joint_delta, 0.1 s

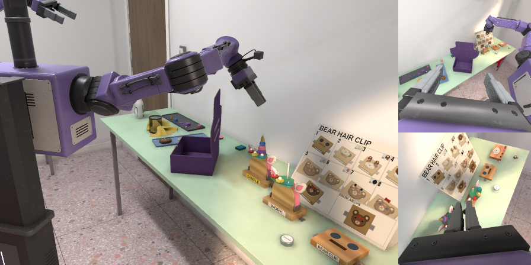R joints 47 116 138 105 32 117 54, 319 -685 372, -9 -60 -79, -99 15 -1, 11. L joints 135 58 88 97 129 79 -61, 438 111 638, 17 -87 -47, -98 -12 -15, 94. Torso joints 756. Base. Camera -779 -743 647, 91 23 -34, 24 -97 0

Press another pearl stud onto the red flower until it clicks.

R571504358514511400566489
